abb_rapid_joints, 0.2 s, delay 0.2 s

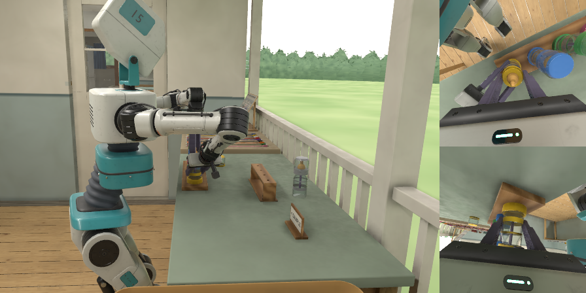R joints 98 45 -123 126 -76 11 150, 339 28 66, 2 82 -57, -100 2 0, 54. L joints 92 19 -79 114 96 -99 -120, 339 30 133, 0 0 -100, 58 82 0, 57. Torso joints 327. Base. Camera -151 -1328 493, 40 89 -21, 92 -40 2
T_ROB_R: MoveAbsJ [97.8,44.9,-123.1,126.5,-75.5,10.9,149.7], vmax, fine, tool0;
T_ROB_R: g_MoveTo 53.8;
T_ROB_L: MoveAbsJ [92.0,19.4,-79.4,114.3,96.5,-99.4,-119.8], vmax, fine, tool0;
T_ROB_L: g_MoveTo 56.7;
Set_torso [326.6];
Set_base [0.0,0.0,0.0];

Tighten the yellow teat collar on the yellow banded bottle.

T_ROB_R: MoveAbsJ [98.0,44.8,-123.2,126.4,-75.5,11.0,150.0], vmax, fine, tool0;
T_ROB_R: g_MoveTo 44.2;
T_ROB_L: MoveAbsJ [90.9,19.1,-78.5,114.4,95.7,-100.5,-160.5], vmax, fine, tool0;
T_ROB_L: g_MoveTo 69.7;
